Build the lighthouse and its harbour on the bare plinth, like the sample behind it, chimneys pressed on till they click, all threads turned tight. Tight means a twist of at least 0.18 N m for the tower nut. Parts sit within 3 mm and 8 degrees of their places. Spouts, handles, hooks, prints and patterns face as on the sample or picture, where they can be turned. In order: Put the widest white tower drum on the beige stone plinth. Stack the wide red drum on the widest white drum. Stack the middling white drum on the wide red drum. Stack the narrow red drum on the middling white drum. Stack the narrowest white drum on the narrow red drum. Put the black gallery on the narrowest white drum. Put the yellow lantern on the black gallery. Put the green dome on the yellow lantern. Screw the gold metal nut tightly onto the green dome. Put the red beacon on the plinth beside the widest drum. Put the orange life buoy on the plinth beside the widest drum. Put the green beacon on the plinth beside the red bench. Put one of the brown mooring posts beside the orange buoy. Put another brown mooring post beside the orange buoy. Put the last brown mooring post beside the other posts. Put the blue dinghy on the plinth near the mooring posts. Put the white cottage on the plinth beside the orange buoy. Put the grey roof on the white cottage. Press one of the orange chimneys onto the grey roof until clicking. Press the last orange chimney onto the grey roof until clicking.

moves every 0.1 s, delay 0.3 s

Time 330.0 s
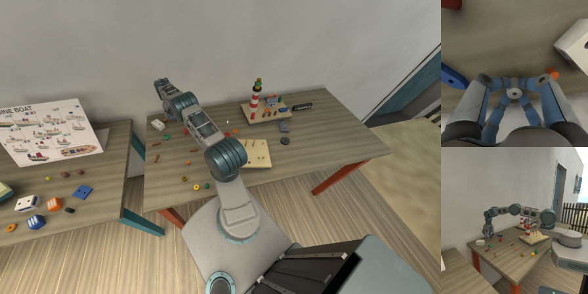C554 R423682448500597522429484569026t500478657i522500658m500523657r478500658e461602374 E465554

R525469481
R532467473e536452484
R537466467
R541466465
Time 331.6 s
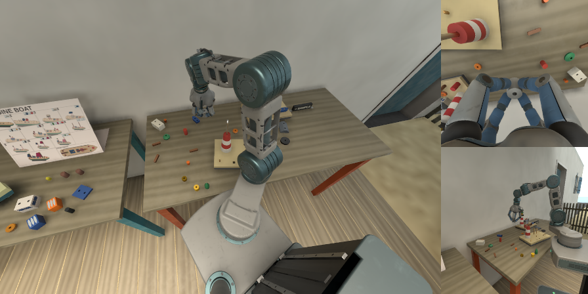C554 R479631400499597524429483569026t500478657i522500658m500523657r478500658e518549332 E465554

R535473470e533501471
R530481474
R522494481
R513505488
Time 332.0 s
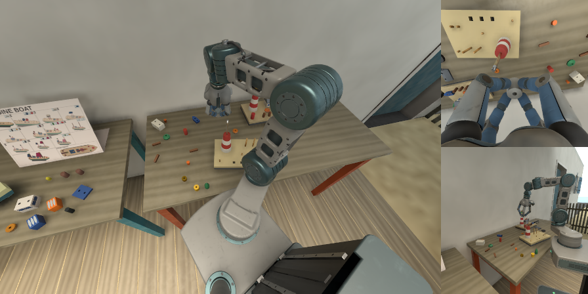C554 R496617386499597524429483569026t500478657i522500658m500523657r478500658e536547315 E465554

R506506495
hold
R500500500
hold
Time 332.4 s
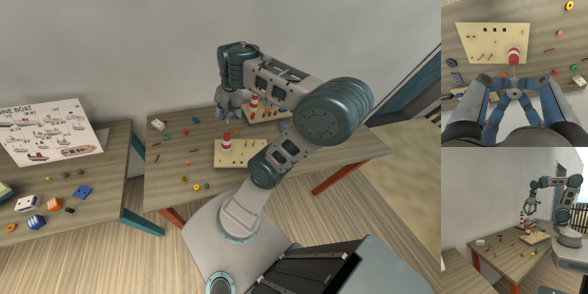C554 R504616378500597523429483569026t500478657i522500658m500523657r478500658e545548306 E465554

hold
R500500500499500500500
R499502500498500500500
R500504500496500500500
R500505500
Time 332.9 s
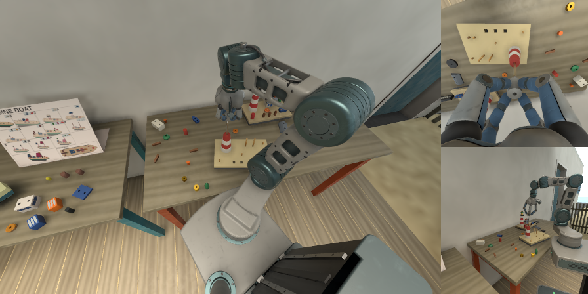C554 R505616378500597522429484569026t500478657i522500658m500523657r478500658e545548305 E465554

R500506501
R500505500
R500504500
R500503500t500509496m501485492
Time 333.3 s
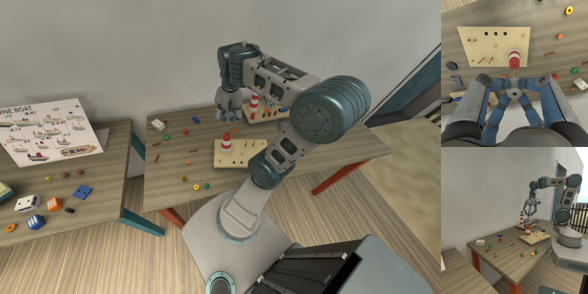C554 R504618378500598519429487569026t500478657i522500658m500523657r478500658e544548307 E465554

hold
hold
hold
R499500500
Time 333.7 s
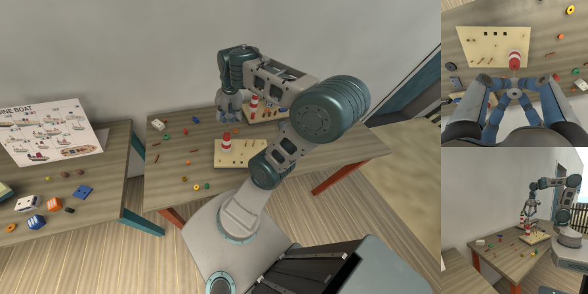C554 R504619378500598519429487570026t500478657i522500658m500523657r478500658e544548307 E465554

R499502500
R500504500
R501505500
R501505500
R500504500
